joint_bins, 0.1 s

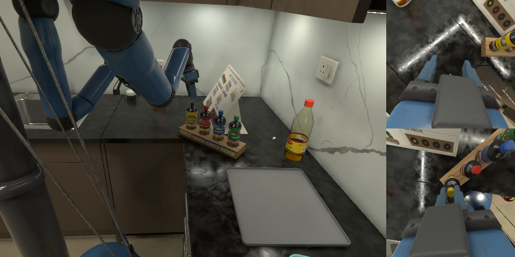R joints -35 43 70 -13 -104 51, 613 93 216, 25 -9 -96, -35 -94 0, 20. L joints 19 -7 130 12 -87 -16, 480 308 183, 62 0 -79, 0 -100 0, 64. Torso joints 776. Base. Camera -138 -650 616, 63 61 -48, 71 -70 5

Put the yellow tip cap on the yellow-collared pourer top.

128 128 128 128 128 128 37 128 128 128 128 128 128 174 128 128 128 128
